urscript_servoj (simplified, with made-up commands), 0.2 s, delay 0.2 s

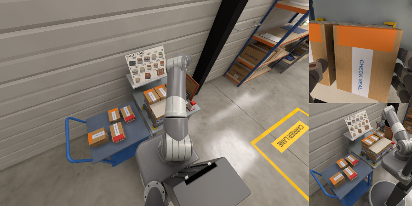R joints 26 67 -26 60 13 87 5, 614 -368 294, -1 29 -96, 5 -96 -29, 124, tips 0 -75 176, 30 73 178, 0 73 178, -30 73 178. Torso joints 921. Base. Camera 5 127 1079, 51 -24 -82, -42 -91 0
servoj([0.4504, 1.1616, -0.4613, 1.0388, 0.2202, 1.5258, 0.0912])
rq_move(47)
set_thumb([0.000, -0.075, 0.176])
set_index([0.030, 0.073, 0.178])
set_middle([0.000, 0.073, 0.178])
set_ring([-0.030, 0.073, 0.178])
set_torso([0.921])
set_base([0.000, 0.000, 0.0000])

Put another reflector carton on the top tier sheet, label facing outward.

servoj([0.4269, 1.1381, -0.4588, 1.0891, 0.2345, 1.4968, 0.1018])
rq_move(48)
set_index([0.030, 0.072, 0.178])
set_base([0.000, 0.000, -0.0001])
